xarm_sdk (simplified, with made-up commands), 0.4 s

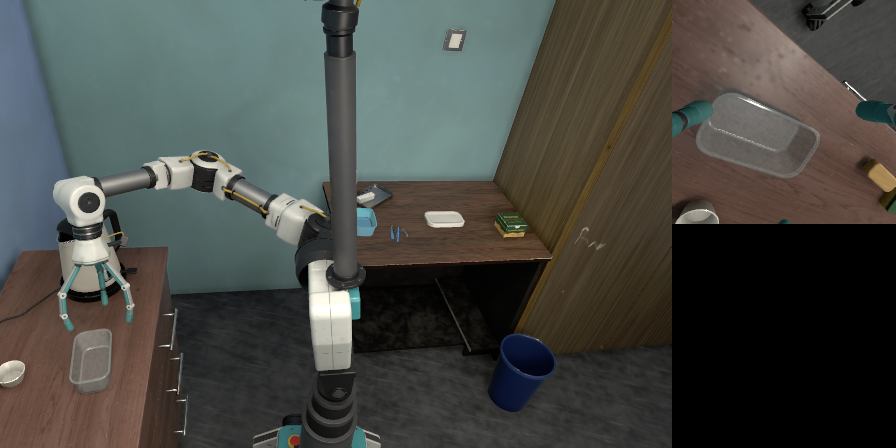R 592 -56 275, -8 32 -94, -23 92 33, 131, tips 0 -72 200, 62 36 200, -62 36 200. Base. Camera 171 785 1213, -11 -79 -60, -99 6 10
arm.set_servo_cartesian([592.4, -55.8, 274.8, 160.8, 0.2, -166.0])
arm.set_gripper_position(636)
arm.move_thumb(0.0, -71.8, 199.8)
arm.move_index(62.0, 36.5, 199.9)
arm.move_middle(-61.9, 36.3, 199.8)
base.move(0.0, 0.0, 0.0)

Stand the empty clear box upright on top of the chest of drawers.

finish()
